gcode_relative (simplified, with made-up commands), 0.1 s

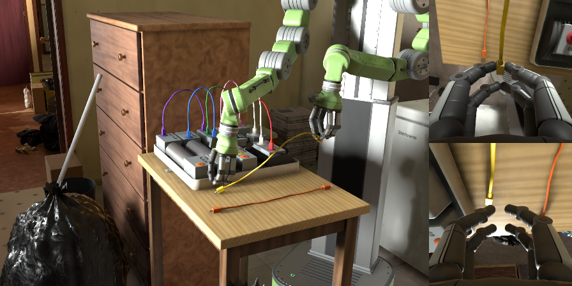R 618 -193 59, 15 -11 -98, 57 82 0, 14, tips 18 -15 146, 18 15 147, -18 15 147, -18 -15 147. L 326 24 169, 13 -7 -99, -42 -91 1, 9, tips 18 12 147, 18 -13 147, -18 -6 144, -18 7 144. Base. Camera 1769 576 636, -78 -54 -31, -57 82 0

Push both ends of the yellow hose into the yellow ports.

T1 G91 G1 X-3.4 Y-2.5 Z-3.4 A-0.1 B-0.2 C-2.5 S13.9
T2 G91 G1 X0.0 Y0.0 Z0.0 A0.0 B0.0 C0.0 S0.0
